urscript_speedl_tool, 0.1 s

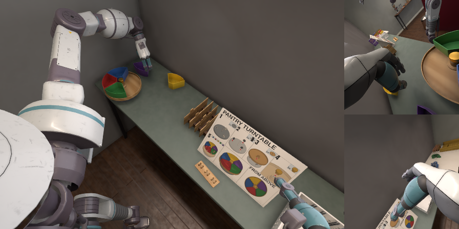R 301 438 90, 34 54 77, 92 -1 -39, 119, tips 21 -14 152, 30 130 154, 6 130 154. L -176 858 983, 11 99 -2, -44 6 90, 26, tips 21 -35 153, 33 -81 155, 9 -81 154. Base. Camera 1024, -1 82 57, 100 1 0

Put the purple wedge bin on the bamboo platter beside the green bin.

speedl(in_tool([0.000, 0.000, 0.000, 0.00, 0.00, 0.00]), a=5) # right
rq_move(0) # right
set_thumb([0.000, 0.000, 0.000]) # right
set_index([0.000, 0.000, 0.000]) # right
set_middle([0.000, 0.000, 0.000]) # right
speedl(in_tool([-0.060, 0.074, 0.023, -0.09, -0.20, -0.68]), a=5) # left
rq_move(200) # left
set_thumb([0.000, 0.000, 0.000]) # left
set_index([0.000, 0.000, 0.000]) # left
set_middle([0.000, 0.000, 0.000]) # left
set_base([0.000, 0.000, 0.00])
